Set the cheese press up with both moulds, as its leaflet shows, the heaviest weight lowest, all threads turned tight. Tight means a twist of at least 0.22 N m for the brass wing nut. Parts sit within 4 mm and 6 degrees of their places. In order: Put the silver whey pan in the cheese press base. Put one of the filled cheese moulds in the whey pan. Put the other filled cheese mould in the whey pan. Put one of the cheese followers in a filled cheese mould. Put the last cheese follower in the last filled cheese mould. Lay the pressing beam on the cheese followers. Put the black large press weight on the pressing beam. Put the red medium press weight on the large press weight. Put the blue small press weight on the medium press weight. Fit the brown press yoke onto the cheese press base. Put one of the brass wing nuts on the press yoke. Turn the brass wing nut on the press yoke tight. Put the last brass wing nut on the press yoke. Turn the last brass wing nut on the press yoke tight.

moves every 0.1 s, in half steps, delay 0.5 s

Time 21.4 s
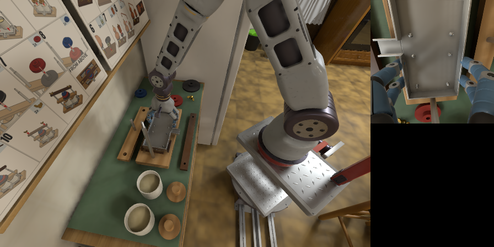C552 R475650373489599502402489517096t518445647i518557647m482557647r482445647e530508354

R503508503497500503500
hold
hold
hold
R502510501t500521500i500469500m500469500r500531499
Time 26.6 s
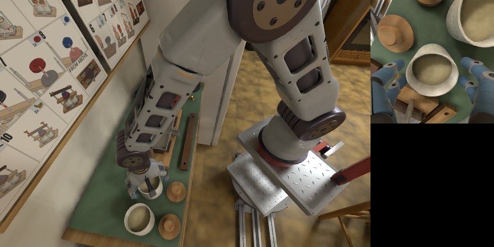C552 R468650299499600500413499450095t518445646i518556647m482555647r482445647e523512313

Rt500503500i500495500m500495500r500505500
Rt500504500i500495500m500495500r500505500
Rt500504500i500495500m500495500r500505500
Rt500504500i500499500m500501500r500501500
Rt500504500i500501500m500501500r500500501
Rt500506500i500491499m500490499r500510499
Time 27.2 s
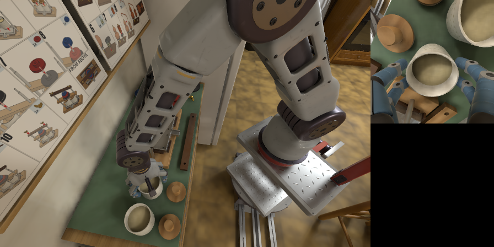C552 R468650299499600500413499450081t518450646i518547647m482546647r482454646e523512313

Rt500521498i500467494m500467494r500532494
R501496502t500535492i500449483m500449483r500550483
R508480506t500539489i500444478m500445478r500555478
R519458516501498502500
R537442529i500446479
R553434543501498502500
R564442559501498502500
R566456573501498502500
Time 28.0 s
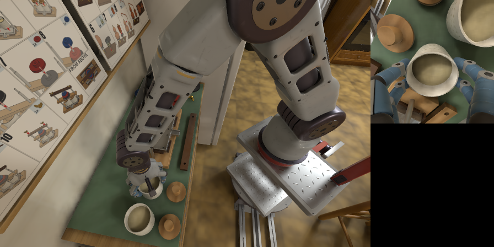C552 R468650299499600500413499450070t519456647i518542646m482542646r482458646e523511313

R561470585
R552476591500500500500
R535484598
R518490605
R498496606
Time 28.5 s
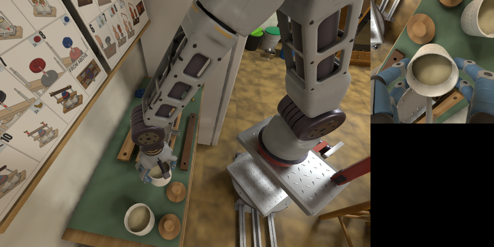C552 R479636309497600500414498449069t519457646i518542646m482542646r482458646e539499320

R480498607
R465502605501502498500
R457506601
R452510596501502498500
R454514587501502498500
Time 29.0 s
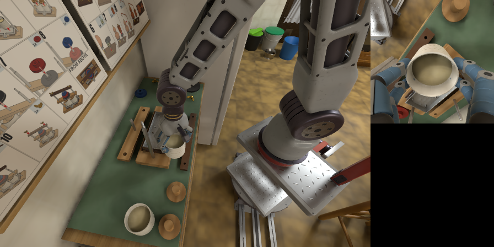C552 R491631334497600499414497448069t519457646i518542646m482542646r482458646e550493332

R460514567
R470510548
R484504525
R494500508
hold
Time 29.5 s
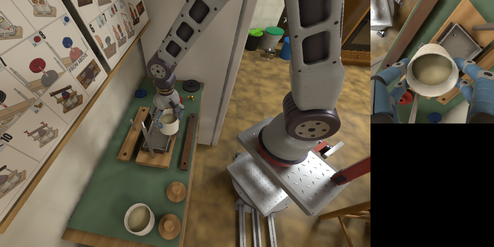C552 R482632362498600499414498450069t519457646i518542646m482542646r482458646e543498345

hold
R498502501
R494506502499500498500
R496510501
R499514498
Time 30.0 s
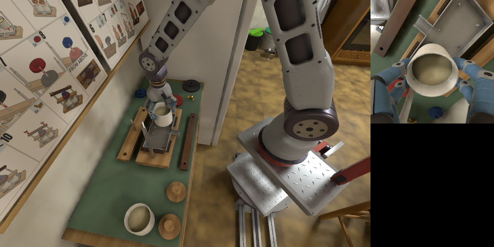C552 R475635373499600500413499450069t519457646i518542646m482542646r482458646e537503351

R500516500
R500516500i501446478m501446478r501554478
R500512500i501446478m501446478r501554478
R500510500i501446478m501446478r501554478
R500506500i501446478m501446478r501554478
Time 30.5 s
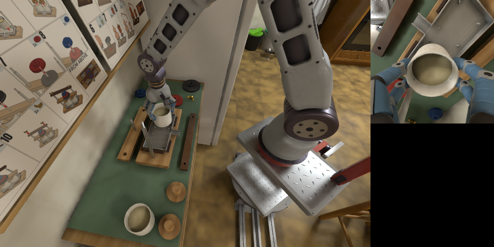C552 R475637373500600500413500450069t519457646i518542646m482542646r482458646e535504352

R500504500i501446478m501446478r501554478
Ri501446479m501446479r501554478
R500500500i501446479m501446479r501554478
Ri502446478m502446478r502554478
Ri502446478m502446478r502554478
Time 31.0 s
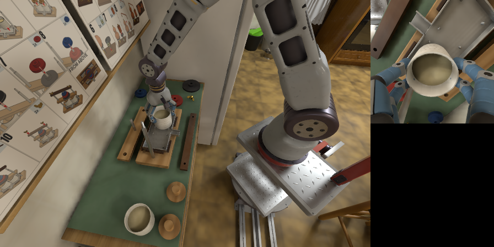C552 R475641373500600500413500450069t519457646i518542646m482542646r482458646e533506352

R500500500t499529493i501457487m501457487r501543487
Rt500510499i501484498m501484498r501516498
Rt500499500i500500501m500500501r500500501
Rr500499500
Ri500501500m500501500
Rt499500500
Rt500498500i500502500m500502500r500498500
Rt500494500i500506500m500506500r500494500
Rt500491500i500509500m500509500r500490500
Rt499495500i500506500m500507500r500493500
Ri500502500m500503500r500497500
hold
Rt500501500r500501500
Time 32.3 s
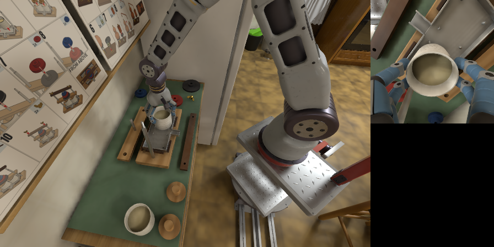C552 R475641373500600500413499450076t519454646i518546647m482545647r482455647e532506353

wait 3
R512498482500496500500t500498501i500502500m500502500r500498500
R525496462499490502500t500494501i500505500m500505500r500494500
R536494442499486502500t500491500i500509500m500509500r500491500
R543492430501484502500r500492500
R546488417500482500500
R545488409498482501500
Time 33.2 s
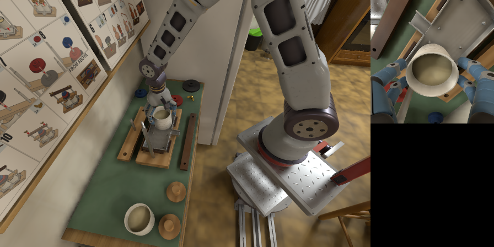C552 R475641373500600500413500450089t518448646i518552647m482553647r482448647e532506353

R536488403498482501500t500499500
R527488401498480501500
R511490397498480501500
R499490397498482501500
R484492397498484501500
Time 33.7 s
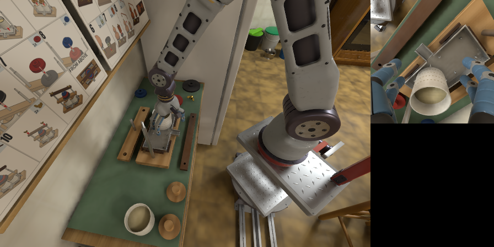C552 R484639357498600499421498439106t518439647i518561647m482561647r482439647e539500344

R474492399498484501500
R467494401498484501500
R461494403498484501500
R457498404498486501500
R455500405498486501500
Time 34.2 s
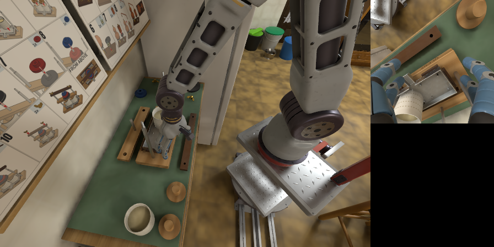C552 R490636330498600498433497426108t518438647i518561647m482561647r482438647e545496331

R451504406500484500500
R450508408500484500500
R449514414500486500500
R454516423500486500500
R463520440500488500500
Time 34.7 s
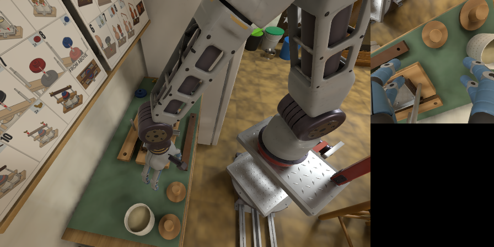C552 R481635303498600498444497417108t518438647i518561647m482561647r482438647e541499318

R474520459500492500500
R486514479
R494504493498498501500
hold
hold
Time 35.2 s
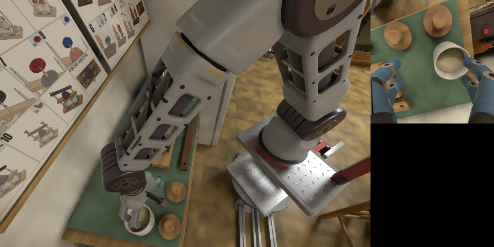C552 R468637279499600499456498410108t518438647i518561647m482561647r482438647e531508305

R495518491500496500500t500503500i500499500m500499500r500501500
R491536484502492499500t500506500i500496500m500496500r500504500
R492548486502492499500
R496542495502494499500i500496500m500496500r500504500
R498528501500496500500t500502500i500496500m500496500r500504500
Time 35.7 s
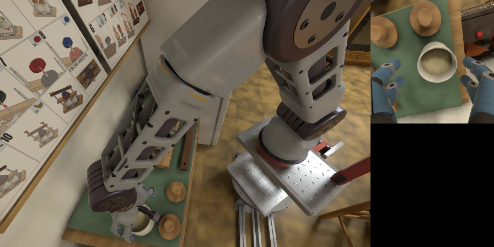C552 R465640273499600498460498408108t518438647i518561647m482561647r482438647e527511302

R500508500500498500500i500496500m500496500r500504500
Rt500502500i500496500m500496500r500505500
Rt500503500i500496500m500496500r500505500
Rt500503500i500496500m500496500r500505500
Rt500503500i500496500m500496500r500505500
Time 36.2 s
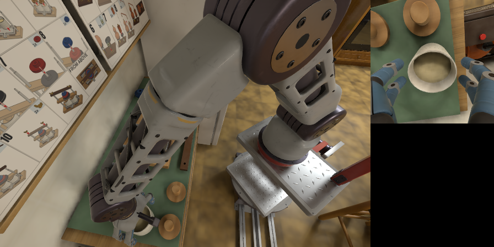C552 R463649271499600499465499406098t518443647i518558647m482558647r482442647e522517298

Rt500503500i500496500m500496500r500505500
Rt500503500i500495500m500496500r500505500
Rt500503500i500495500m500496500r500505500
Rt500504500i500495500m500496500r500505500
Rt500504500i500495500m500495500r500505500
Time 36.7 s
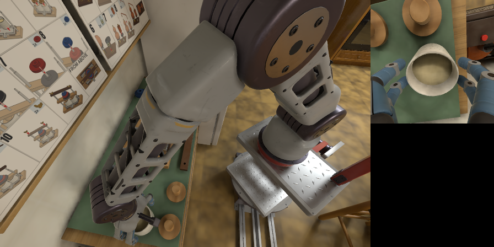C552 R463650271499600499466499406089t518447647i518552647m482552647r482449647e522518298

Rt500504500i500500499m500495500r500501500
Rt500503500i500501500m500495500r500499500
Rt500504500m500501500
Rt500506500i500489500m500490499r500511499
Rt500522497i500466494m500468493r500533493
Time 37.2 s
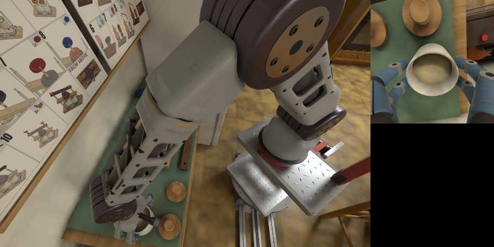C552 R463650271499600499466499406078t518451646i518546647m482546647r482455647e522518298

R501500502t500535491i500449483m500448482r500550483
R505490517500504500500t500539489i500445479m500445478r500554479
R512480536499506502500r500554479
R520466557499510502500
R528456573499514502500
R534454584499518502500
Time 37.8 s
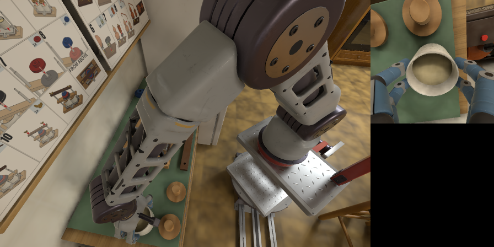C552 R463650271500600499466499406071t518456647i518544647m482543646r482457646e522518298

R539456589498518501500
R541462590498518501500
R546464591498518501500
R550472590498518501500
R552476590500518500500
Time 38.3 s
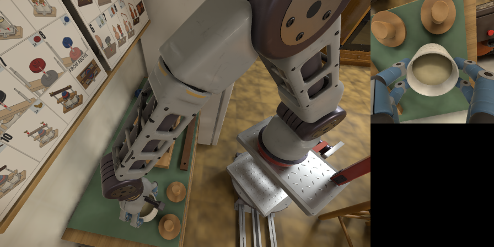C552 R467644282498600498459498409069t519458646i518543646m482542646r482458646e527510306

R550480592500520500500
R546484593498522501500
R537488598498524499500
R526492601499524498500
R498500598501526496500
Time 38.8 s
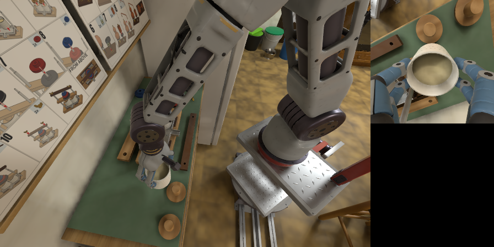C552 R479634307496600496444495417069t519458646i518543646m482542646r482458646e540499320

R467506590501528496500
R438512569503526495500
R425512544505524495500
R428512518505516496500
R447508502506510498500
